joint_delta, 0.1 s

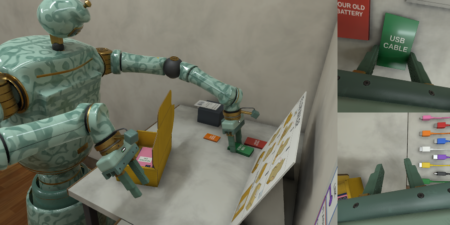R joints 112 54 -100 130 83 -89 101, 536 -202 896, 56 4 -83, 10 -100 2, 40. L joints 102 26 -102 51 115 -76 34, 721 249 794, 23 -6 -97, -23 -97 0, 55. Torso joints 200. Base. Camera 786 -617 1335, -35 83 -43, 92 39 1

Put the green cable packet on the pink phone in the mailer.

R500500500500500500500500 L506508502513509487502497 B500500500
